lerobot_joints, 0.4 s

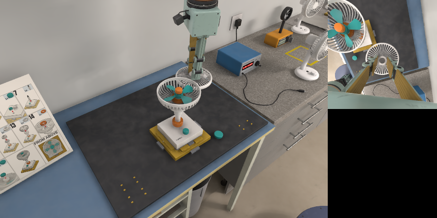R joints 67 35 89 0 54 137, 356 -766 197, 1 -2 -100, -41 -91 2, 36. Torso joints 53. Camera 850 -235 689, -40 -60 -69, -82 57 -2
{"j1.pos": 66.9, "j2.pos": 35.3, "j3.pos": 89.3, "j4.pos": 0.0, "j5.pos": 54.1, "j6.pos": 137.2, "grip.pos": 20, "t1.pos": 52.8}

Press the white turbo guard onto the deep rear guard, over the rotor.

{"j1.pos": 65.0, "j2.pos": 30.0, "j3.pos": 89.3, "j4.pos": -0.2, "j5.pos": 60.6, "j6.pos": 133.2, "grip.pos": 15, "t1.pos": 52.7}
